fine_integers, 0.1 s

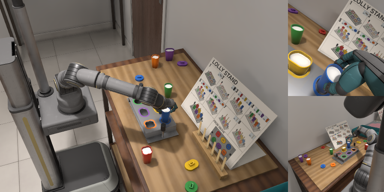R 456 -330 116, 1 26 -97, 100 0 1, 35, tips 13 14 104, 20 62 106, 5 62 105. Base. Camera 49 -1163 1046, 25 70 -67, 94 -34 0
45589,-32984,11638,-20905,-20881,-2865,3510,1272,1437,10425,1972,6184,10550,474,6229,10545,0,0,0

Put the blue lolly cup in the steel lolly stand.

45572,-33031,9592,-20953,-20934,-2930,2034,1333,2978,10136,1894,5424,10424,461,5445,10322,-1,3,-1
